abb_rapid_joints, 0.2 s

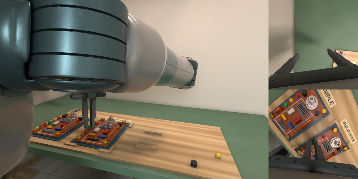R joints 80 27 -83 118 -98 96 51, 498 -71 40, 0 0 -100, 63 -78 0, 14. L joints 93 23 -89 47 -90 92 -152, 804 276 112, 0 0 -100, 8 -100 0, 128. Torso joints 663. Base. Camera -135 -332 328, 97 13 -20, 14 -99 3
T_ROB_R: MoveAbsJ [79.6,27.3,-83.4,118.2,-97.7,95.8,51.0], vmax, fine, tool0;
T_ROB_R: g_MoveTo 13.9;
T_ROB_L: MoveAbsJ [92.7,23.3,-89.4,46.6,-89.5,92.5,-151.9], vmax, fine, tool0;
T_ROB_L: g_MoveTo 128.0;
Set_torso [663.1];
Set_base [0.0,0.0,0.0];

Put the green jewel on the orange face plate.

T_ROB_R: MoveAbsJ [79.2,27.4,-83.7,118.4,-98.2,95.6,51.0], vmax, fine, tool0;
T_ROB_R: g_MoveTo 0.0;
